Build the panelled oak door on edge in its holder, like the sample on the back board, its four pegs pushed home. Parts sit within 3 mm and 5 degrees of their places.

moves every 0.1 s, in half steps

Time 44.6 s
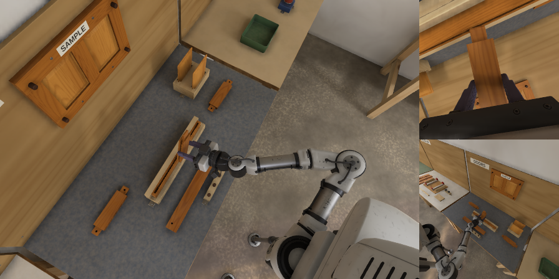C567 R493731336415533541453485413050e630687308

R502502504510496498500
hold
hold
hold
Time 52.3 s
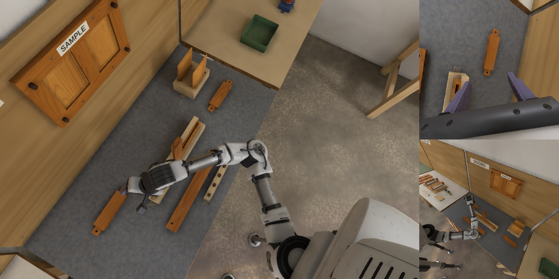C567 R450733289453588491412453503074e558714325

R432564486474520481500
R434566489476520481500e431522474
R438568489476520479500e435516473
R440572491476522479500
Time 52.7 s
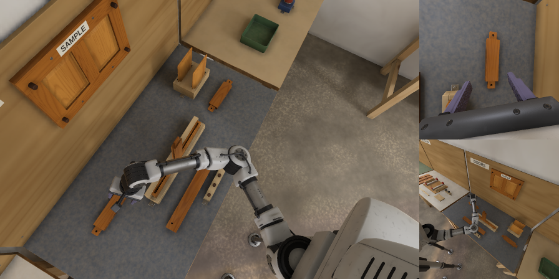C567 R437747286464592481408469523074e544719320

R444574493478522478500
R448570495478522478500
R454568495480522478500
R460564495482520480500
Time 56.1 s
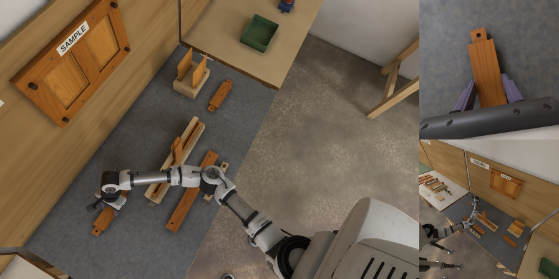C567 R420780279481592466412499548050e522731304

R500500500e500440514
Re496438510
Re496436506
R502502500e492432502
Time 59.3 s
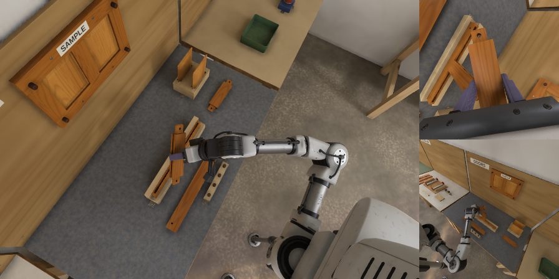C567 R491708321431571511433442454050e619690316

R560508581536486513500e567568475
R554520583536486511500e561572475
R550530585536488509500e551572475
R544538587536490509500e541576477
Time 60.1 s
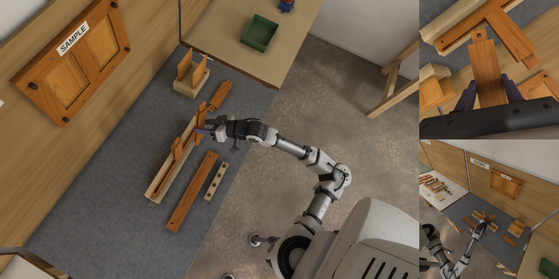C567 R509722357419549531450468420050e637720306

R520550586536494505500e500556490
R514542572530496505500e496546494
R507530552524498503500e508472498
R505518532514500502500e518420498
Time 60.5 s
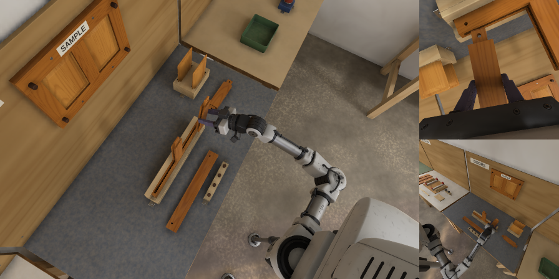C567 R512731372416539537454484413050e638725305

R506506514506502500500e510436500
Re502478500
hold
hold
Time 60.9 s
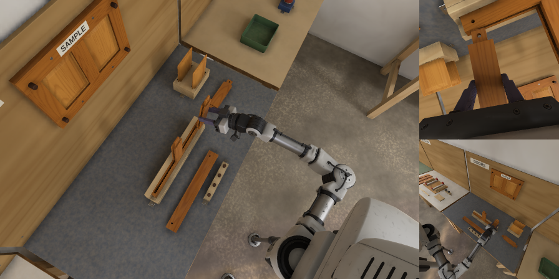C567 R513732374416538539453487413050e640717305

hold
R500500500
R500500500
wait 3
R498500498506500498500
R494498494510500496500
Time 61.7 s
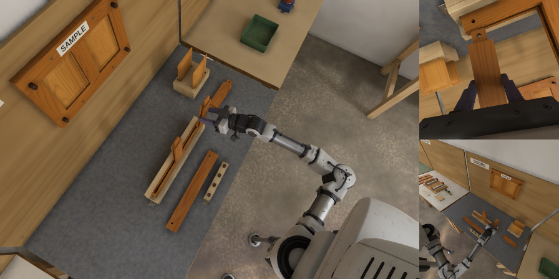C567 R512732374416538540453489412050e640717305

R490498492514500492500
R488498490518500490500e500478502
R488500488520500488500e498468506
R488498490520500488500e498468504
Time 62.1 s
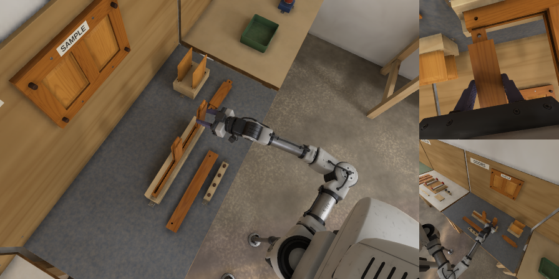C567 R510732372419538545453504412050e639713306

R490500490516498490500e496484504
R492498494512498494500e496496504
R496500496506500498500e498504502
hold
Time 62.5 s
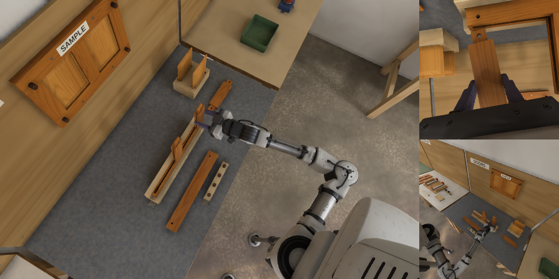C567 R509732371420538547454512412050e638711306

hold
hold
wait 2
R490506506502500498500e490484508
R482510512e480474516
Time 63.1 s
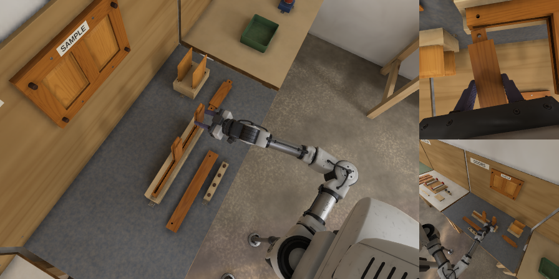C567 R509731371420538547454512412050e638710307

R482514510e482476514
R492516504
R498516498e498502502
R498510496498500500500e496492502
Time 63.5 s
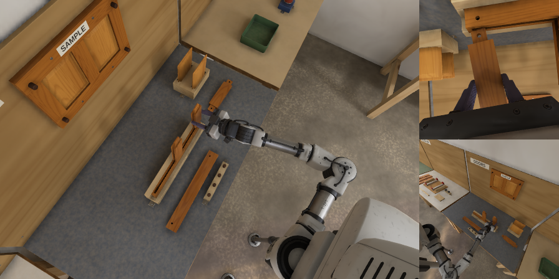C567 R506735372421538548454513412050e635707309

R500506498494500502500
R502504504492500504500
R504502506490500506500e496470500
R504502508490500506500
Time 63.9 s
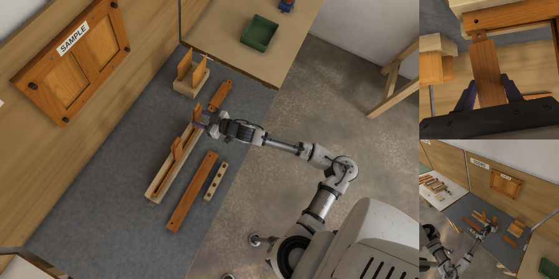C567 R506736373420539546454508412050e635703309

R504502508490500506500e492456500
R506502508490500504500
R504500504494500502500
hold
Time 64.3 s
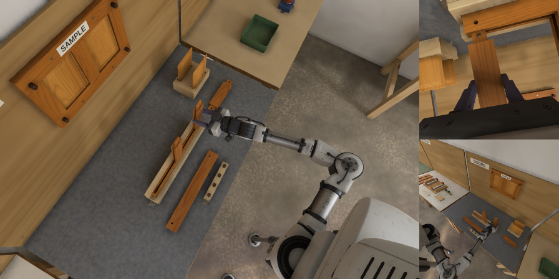C567 R507736374419539543454501411050e633695308

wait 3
R502500500
hold
hold
R502508500
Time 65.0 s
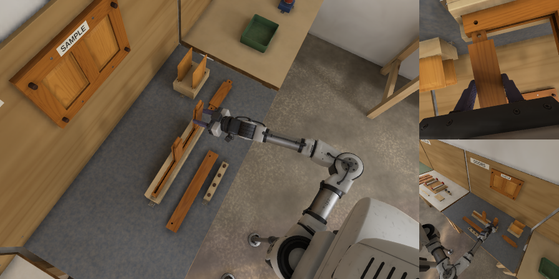C567 R507736374419539543454501411050e634695308

R502516500
R502522500
R500520500
R500518500
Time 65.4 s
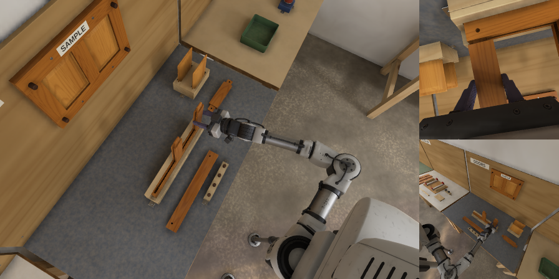C567 R507741375419539543453501412050e634699309

R500516500500500500518
R500510500
hold
hold
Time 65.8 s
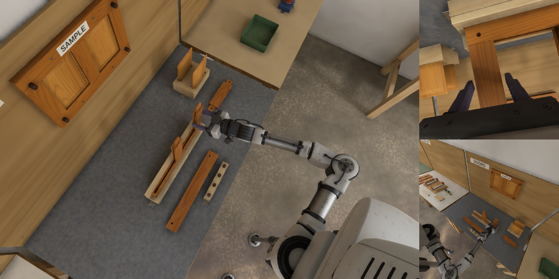C567 R507742375419539543453501412068e634701309

hold
hold
hold
hold
hold
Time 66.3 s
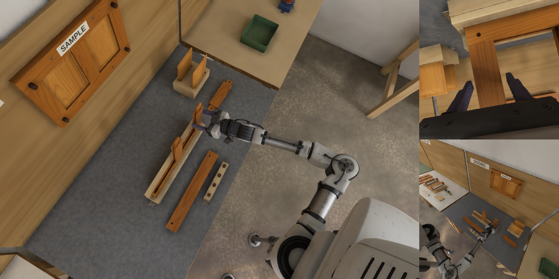C567 R507742375419539543453501412068e634701309

hold
hold
hold
R516492492
R532486483498502500500
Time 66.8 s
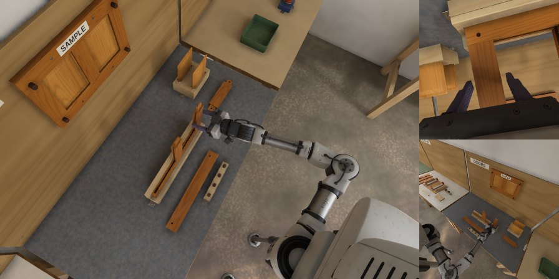C567 R508742374419539543454501411068e635700308

R543482473490506498500
R541486467480512494500
R531494463474518491500
R517504460470522491500
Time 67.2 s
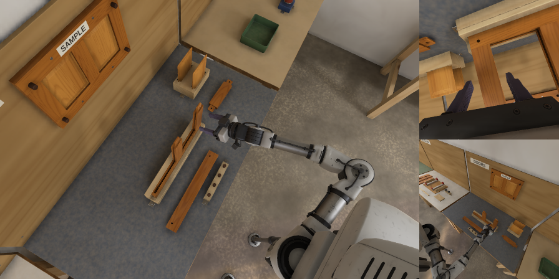C567 R516739368424547545446493416068e640693302

R507510458470524491500
R505512454470524491500
R503512450470524489500
R501512448472526489500
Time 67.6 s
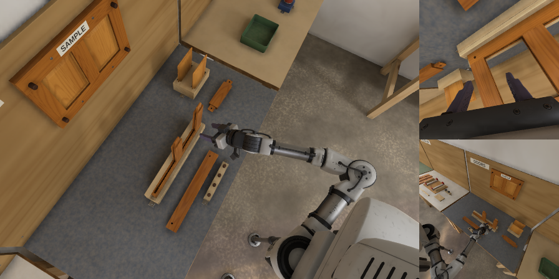C567 R518741358435561545432480430068e640691302

R497516448474526489500
R495518446474528491500
R495516444474528491500
R495516442476530489500
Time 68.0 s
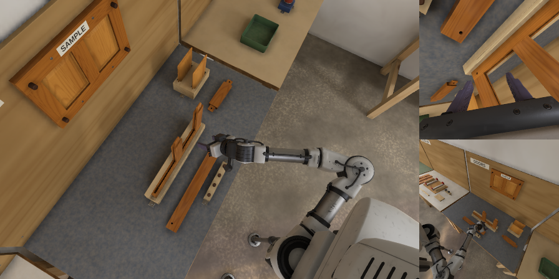C567 R517745347448573544418473449068e635687305

R495518442478530490500
R495518442478532490500
R495516440480532490500e455502531
R493516440482532490500e451510535
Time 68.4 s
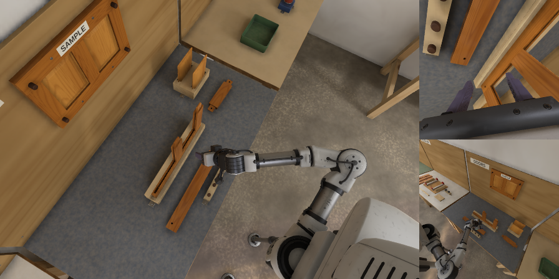C567 R516748335464583542407474473068e627684310

R493518438482532490500e445500533
R493516440482534490500
R493516440484534490500
R495518440486534488500e431504532
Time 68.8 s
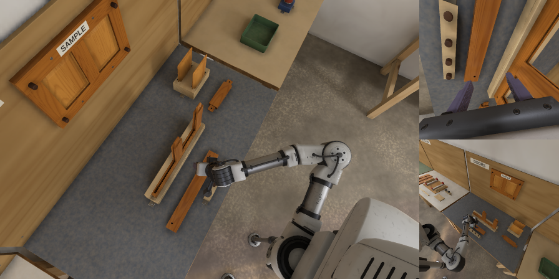C567 R515751322480590539402479499068e615683316

R495516440486534488500e429522534
R495516440488536488500e425516530
R495514440490536488500
R495514440490536486500
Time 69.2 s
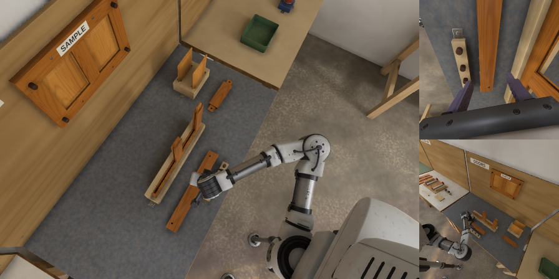C567 R514755309497594534404488525068e599685322

R497512444492534486500
R497512448494532488500
R499508458496526490500
R499506470496520494500
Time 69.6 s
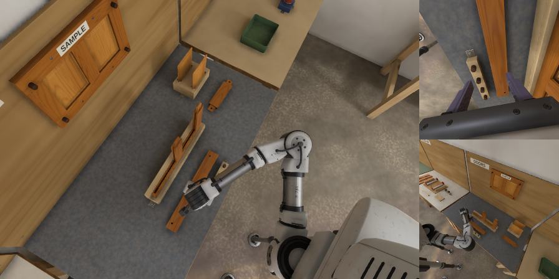C567 R514757299513595529411498546068e585685324

R500504484498510496500
R500502494
hold
hold
hold
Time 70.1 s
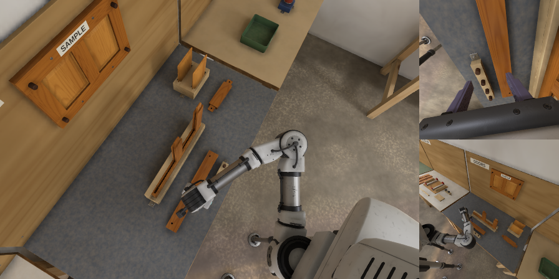C567 R514758297516595527413500550068e582685324

hold
R498500500
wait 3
B500499500
B500497500
B502493500
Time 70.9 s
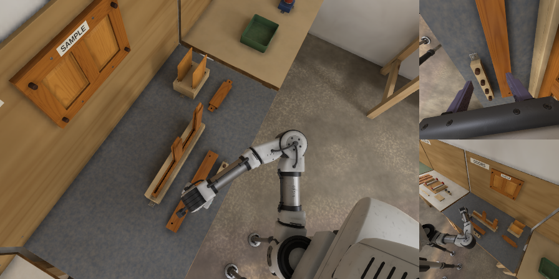C567 R514758297516595527413500550068e583685324

B503489500
R500502502 B505485500
B505481500
B507478500
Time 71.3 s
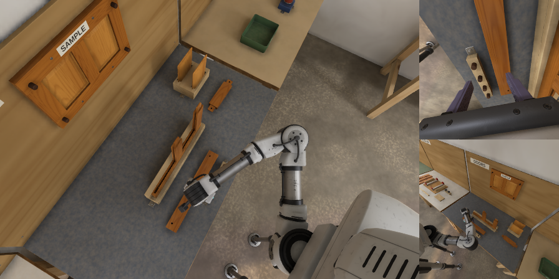C567 R516758303516595527413500550068e585685330

B507475500
B509471500
B509468500
B510466499
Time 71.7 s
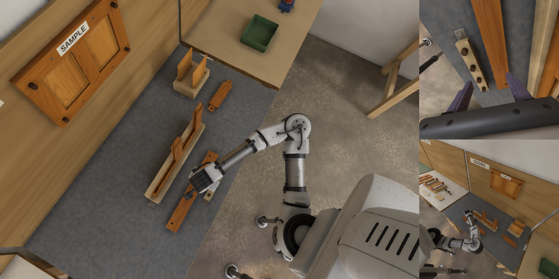C567 R520758314516595527413500550068e589685341

B511463499
B512461500
B512459500
B512457500
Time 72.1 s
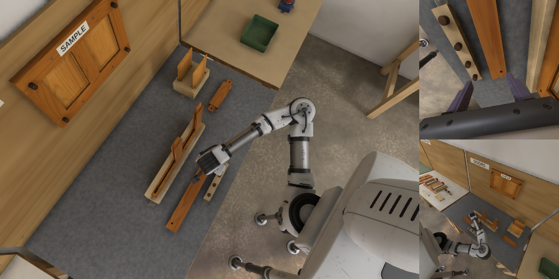C567 R526758330516595527413500550068e595685357

B513455500
B514454500
B514454499
B514454499
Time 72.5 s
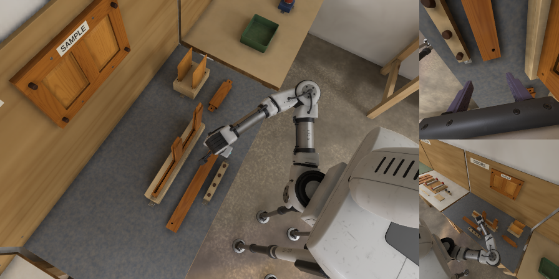C567 R534758348516595527413500550068e602685375

B514453500
B514453500
B513453500
B513455500
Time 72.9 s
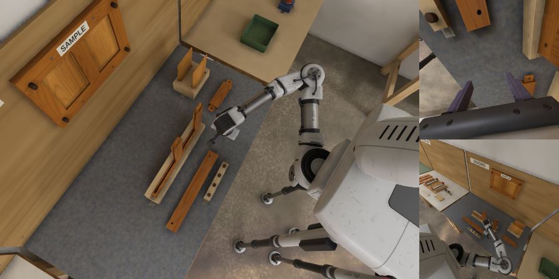C567 R541758367516595527413500550068e610685394

B513456500
B513457500
B512458500
B512460500
